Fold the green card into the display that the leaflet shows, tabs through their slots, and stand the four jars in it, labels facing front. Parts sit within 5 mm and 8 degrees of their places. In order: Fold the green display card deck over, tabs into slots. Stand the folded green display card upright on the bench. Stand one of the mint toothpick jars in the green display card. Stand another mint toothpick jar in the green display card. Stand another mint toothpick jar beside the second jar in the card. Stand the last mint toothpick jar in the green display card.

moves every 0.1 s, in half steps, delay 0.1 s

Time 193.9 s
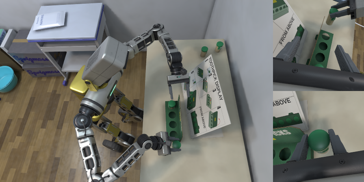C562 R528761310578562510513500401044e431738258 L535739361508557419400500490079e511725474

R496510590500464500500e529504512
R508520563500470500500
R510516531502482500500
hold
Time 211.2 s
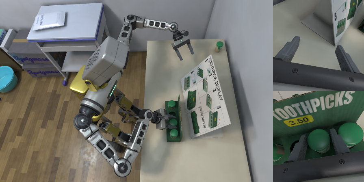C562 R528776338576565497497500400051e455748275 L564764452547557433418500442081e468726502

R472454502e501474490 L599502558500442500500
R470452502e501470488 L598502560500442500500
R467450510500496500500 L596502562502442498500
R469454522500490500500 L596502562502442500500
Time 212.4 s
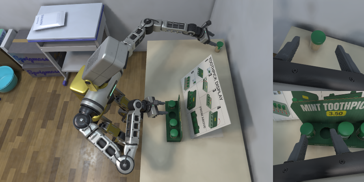C562 R515760356575564516521500402051e461741278 L611765482582558502502500400081e494727490

hold
hold
L518518499500500500495
L538536498500500500487
L550548497
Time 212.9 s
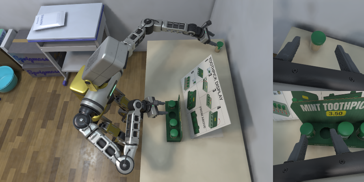C562 R515760356575564516521500402051e461741278 L613767482582557501502500400068e498728487

L552546499500500500492e553516447
L546538501
L536526502
L520516501
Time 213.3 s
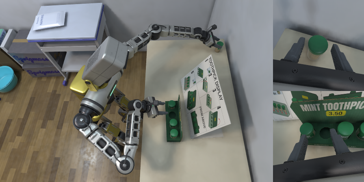C562 R515761356575564516521500402051e461741278 L623776482582558501501500400060e509732476

hold
hold
L500500502500500500460
L500500500500500500460
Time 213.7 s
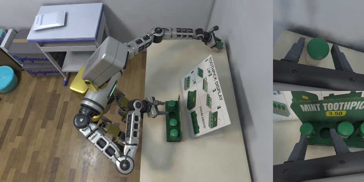C562 R515760356575564516521500402051e461741278 L625777482582558501501500400060e510733475

L500500500500500500460
L500500500500500500490
L500500500500500500490
L500500500500500500490
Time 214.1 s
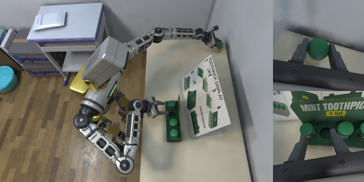C562 R515760356575564516521500402051e461741278 L625777482582558501501500400044e510733475

L500500500
hold
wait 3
L492468496500510500500
L483438491500524500500
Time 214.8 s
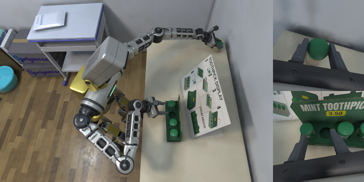C562 R515761356575564516521500402051e461741278 L625775481582558499499500400044e509732476

L457428477500534500500
L434438460500540500500
L417460451500538500500
L407480446498536500500
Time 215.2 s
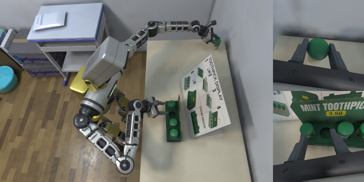C562 R515760356575564516521500402051e461741278 L610762473578557476470501405044e497727488

L403496444498534500500
L401500444500534500500
L401502442500534502500
L401502442500534502500
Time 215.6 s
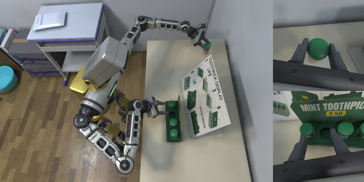C562 R515760356575564516521500402051e461741278 L589761461570557458448501415044e481724497

L401502442498534502500
L403502442498532502500
L404502438500532502500e453496515
L404502436500532502500e453502513
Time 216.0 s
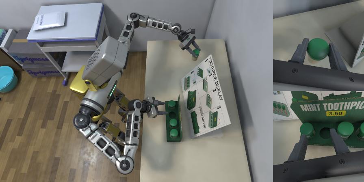C562 R515760356575564516521500402051e461741278 L571762450560558444431501427044e470722501

L406502436500532500500
L408502434500534500500
L410502432500534502500
L410502430498532502500
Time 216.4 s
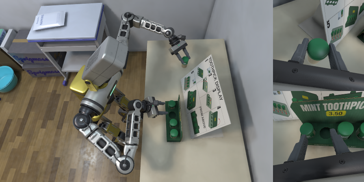C562 R515760356575564516521500402051e461741278 L551762435545558432416501446044e462721503

L413502424498532502500
L417502421500532502500
L421502419500532500500
L425504419500532500500
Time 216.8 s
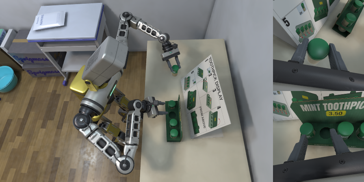C562 R515760356575564516521500402051e461741278 L533762419527558423406500467044e460721503

L435516424500534500500
L448534433500534502500
L473552458500530502500
L495560484500524500500
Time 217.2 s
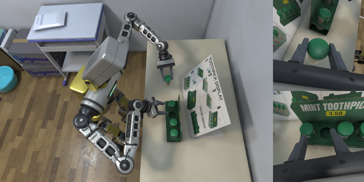C562 R515760356575564516521500402051e461741278 L522769405508558419400500490044e470722501

L504554498500516500500
L504540500500508500500
L502522500
hold
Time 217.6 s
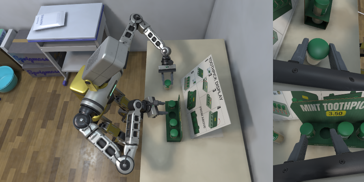C562 R515760356575564516521500402051e461741278 L523777404502558418400500498044e476724500

hold
L500500502500500500514
hold
hold
hold
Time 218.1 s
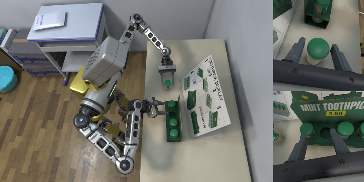C562 R515760356575564516521500402051e461741278 L523778405502558418400500498058e475724500

R500500506500498500512 L500498502500500500507
R501504540500488500500 L501484518
R501506578500476500522 L502466538500500500508e463500514
R501508604500470500500 L501454552
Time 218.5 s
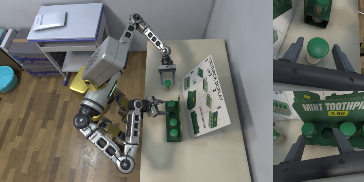C562 R515761362574564520526500404073e464741282 L523775407502558418400500498073e471723501

R501510614500466500506e542498559 L500450558500500500505
R501510618500464500500 L508452563500496500500
R501508616500464500500 L516454569500490500500
R499508606500468500500 L521456574500484500500
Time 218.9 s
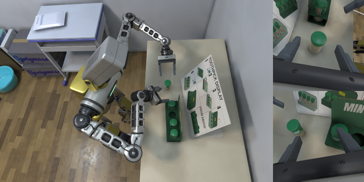C562 R515763386566565538550500413079e473741297 L524765420504558418400500496078e460722503

R498506588502472498500 L525458576500482500500
R499504550502484498500 L524464566500482500500e468502502
R499500516500494500500 L519472551500486500503e480508501
L510484527e488506501
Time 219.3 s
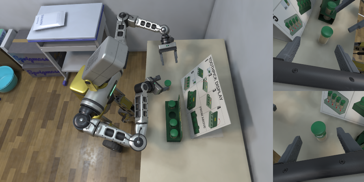C562 R515764401560564548563500422079e476742304 L529756435514558420401500483078e453722504

L503496508e500502500
Le500498500
hold
hold
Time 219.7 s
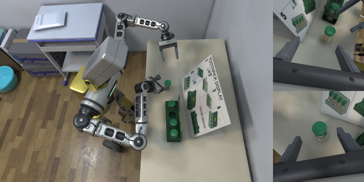C562 R515764401559564548563500422079e476742304 L530755438515558420402500481081e453722504

hold
R515520511500504500497
R531538522500506500489
R536548528500506500500
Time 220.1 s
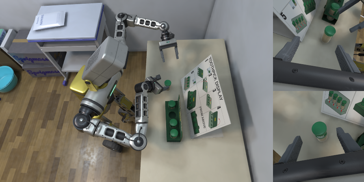C562 R518768403560565547561500421068e476744307 L530755438515558420402500481081e453722504

R536548528500504500492
R533542524
R527532520
R513518511
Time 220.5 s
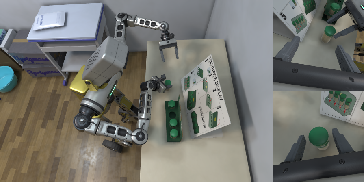C562 R525776408561565546560500420060e476748313 L530755438515558420402500481081e453722504

hold
hold
R500500498500500500460
R502500498500502500460
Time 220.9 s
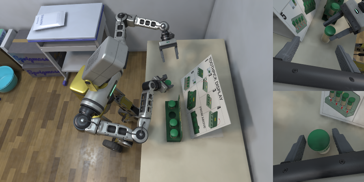C562 R526778409561565546560500420060e476748314 L530755438515558420402500481081e453722504

R500500500500500500460
R500500502500500500490
R500500500500500500490
R500500500500500500490
hold
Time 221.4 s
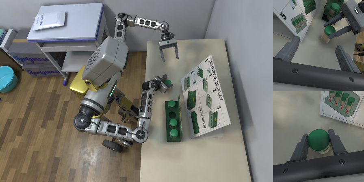C562 R526778409561565545560500420044e476748314 L530755438515558420402500481081e453722504

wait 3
R500466498500506500500e508478504
R500430496500514500500e513460509
R499406486500520500500e515450511
R496402468500524500500
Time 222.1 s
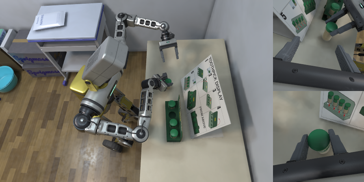C562 R526768408564565541554500416044e479741315 L530755438515558420402500481081e453722504

R492414437500528500500
R486436411500530500500 L500500500
R483462395500528500500
R481482387500524500500
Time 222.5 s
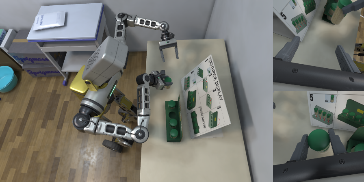C562 R523751394571564528536500407044e478735307 L530755438515558420402500481081e453722504

R483494383500524500500
R485500383500524500500
R495506383498524502500
R507514390498524502500
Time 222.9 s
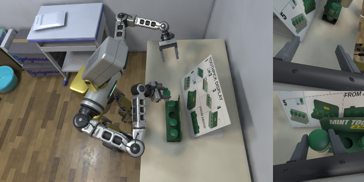C562 R520750369575564515520500402044e470736290 L530755438515558420402500481081e453722504

R529530420500526500500
R545544455500524500500
R541558481500520500500
R526562494500516500500
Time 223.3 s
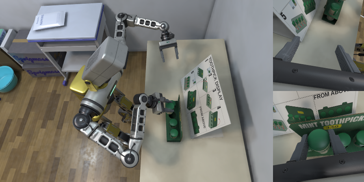C562 R527757354576565501502500400044e467741286 L530755438515558420402500481081e453722504

R512540499
R504514500
R500502500500500500500
hold
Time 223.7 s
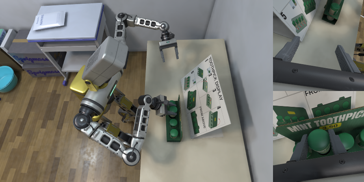C562 R529764354576564497497500400044e467744288 L530755438515558420402500481081e453722504

R500502500
R500508500
R500518500500502500500
R500526500
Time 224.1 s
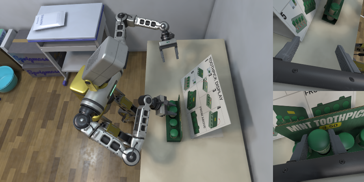C562 R529766354576565497496500400044e467745288 L530755438515558420402500481081e453722504

R500530500
R500538498
R500544498e492516497
R500538500
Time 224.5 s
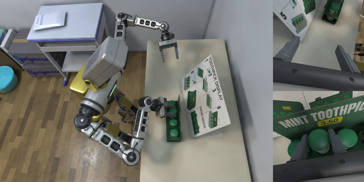C562 R529774354576564497495500400044e465748287 L530755438515558420402500481081e453722504

R500526502
R500514500
R500504500
hold
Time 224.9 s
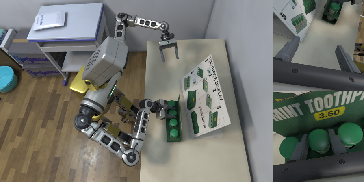C562 R529777354577564497496500400044e465750287 L530755438515558420402500481081e453722504

hold
R500502500500500502510
R500502500500500502507
hold
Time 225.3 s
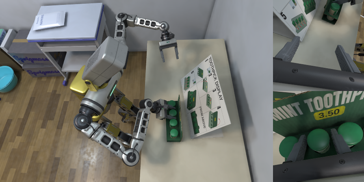C562 R529778354576565497496500400051e465750287 L530755438515558420402500481081e453722504

hold
R494488500
R482472501
R474458500
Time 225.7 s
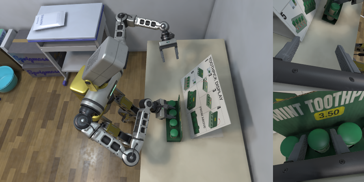C562 R528775354576565497496500400051e465749287 L530755438515558420402500481081e453722504

R472454500
R470450500500498500500
R466448498500496500500
R458446491500490500500
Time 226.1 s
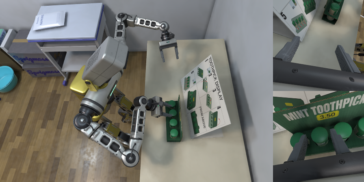C562 R521764354576565498497500400051e466745286 L530755438515558420402500481081e453722504

R451442485500482500500
R449446481500478500521
R457456481500480498500
R471474488500486500500
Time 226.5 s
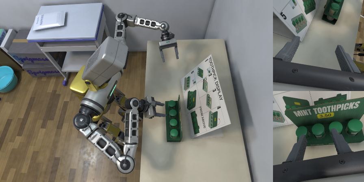C562 R511753350576564509511500401072e460740277 L530755438515558420402500481081e453722504

R488488495
hold
hold
hold
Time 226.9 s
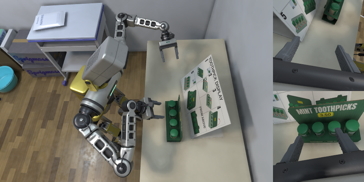C562 R509751349576564511514500401072e459739275 L530755438515558420402500481081e453722504

hold
hold
hold
hold
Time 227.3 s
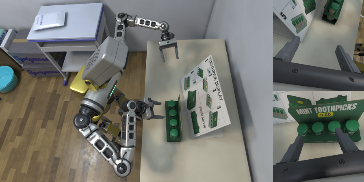C562 R509751349576564511514500401072e459739275 L530755438515558420402500481081e453722504

hold
hold
hold
hold
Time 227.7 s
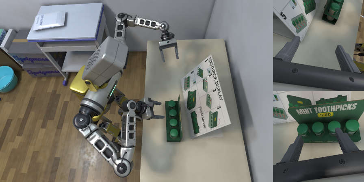C562 R509751349576564511514500401072e459739275 L530755438515558420402500481081e453722504

done
